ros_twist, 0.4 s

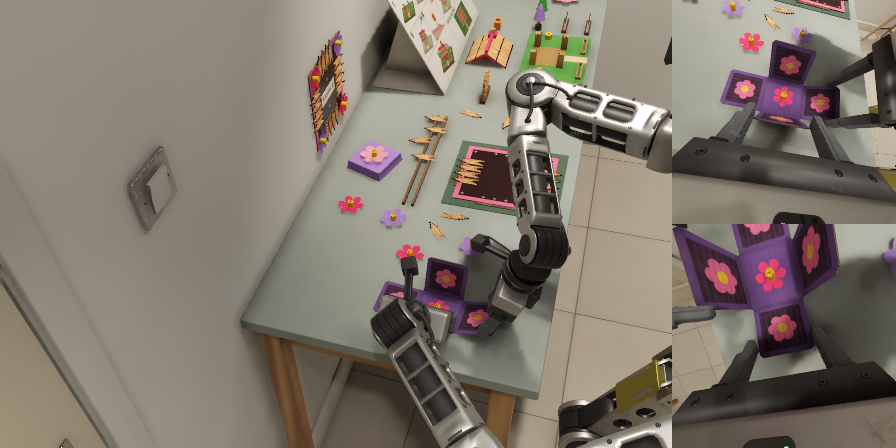R 359 -88 35, 34 -7 -94, -20 -98 0, 76. L 465 -42 76, -13 -69 -71, -98 20 0, 76. Base. Camera 381 715 1056, 20 -68 -70, -97 -21 -8

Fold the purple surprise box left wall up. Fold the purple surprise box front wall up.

right_twist: {linear: {x: 0.112, y: -0.024, z: 0.089}, angular: {x: 0.03, y: 0.16, z: 0.02}}
right_gripper: {position: 0.073}
left_twist: {linear: {x: 0.001, y: 0.013, z: -0.011}, angular: {x: -0.02, y: -0.01, z: 0.00}}
left_gripper: {position: 0.073}
cmd_vel: {linear: {x: 0.000, y: 0.000}, angular: {z: 0.000}}
